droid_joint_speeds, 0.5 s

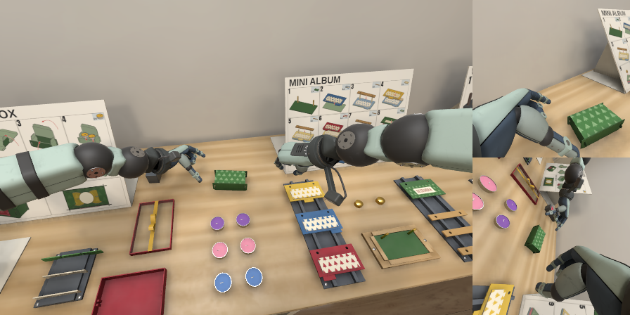R joints 163 27 19 127 6 -6 -70, 467 -133 136, 32 -13 -94, 45 89 3, 15, tips 12 21 105, 13 59 106, 5 37 62, -8 34 55. L joints 117 54 59 115 25 8 -15, 532 106 77, 1 -67 -75, -100 -1 0, 59, tips 13 10 103, 13 -86 105, 5 -37 63, -8 -34 55. Torso joints 591. Base. Head 0 46. Camera 135 1 526, 69 0 -72, 0 -100 0

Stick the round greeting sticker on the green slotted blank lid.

[-0.01, 0.00, 0.00, 0.00, 0.00, 0.00, 0.00, 0.82, 0.000, 0.000, 0.000, 0.000, 0.000, 0.000, 0.000, 0.000, 0.000, 0.000, 0.000, 0.000, 0.32, -0.31, -0.05, -0.02, 0.75, 0.25, 0.67, 0.57, 0.000, -0.020, -0.013, 0.000, 0.036, -0.024, 0.000, 0.000, 0.000, 0.000, 0.000, 0.000, -0.001, 0.000, 0.000, 0.000, 0.00, 0.00]
